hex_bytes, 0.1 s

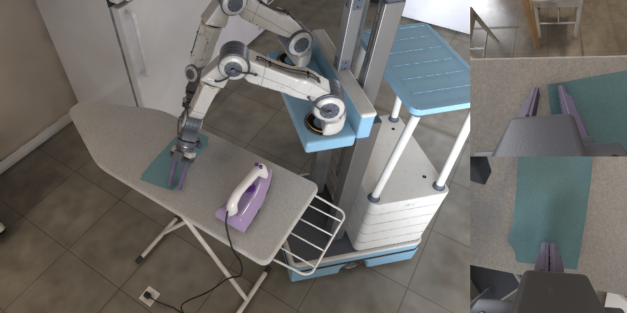R -205 1115 1130, -15 94 -30, -89 1 46, 0. L -250 1138 879, -30 79 -54, -87 0 49, 30. Camera 2035, -2 75 66, 100 3 0

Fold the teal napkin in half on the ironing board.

7AD8837DA800800800EF783A8337B4800800800B5F
